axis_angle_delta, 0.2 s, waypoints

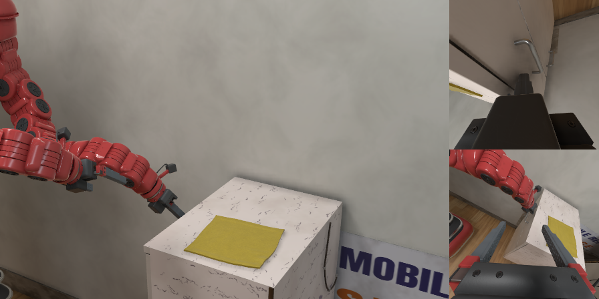R 674 -16 1036, -6 82 -57, 91 28 30, 80. L 727 262 811, 44 46 -77, -89 33 -31, 0. Camera 1497 -916 1590, -45 81 -36, 87 49 1

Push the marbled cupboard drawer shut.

right position: 0.3 -0.1 0.0; rotation: 0.06 0.39 -0.92 0.1
left position: -2.2 -0.1 1.0; rotation: 0.59 -0.43 -0.68 0.5
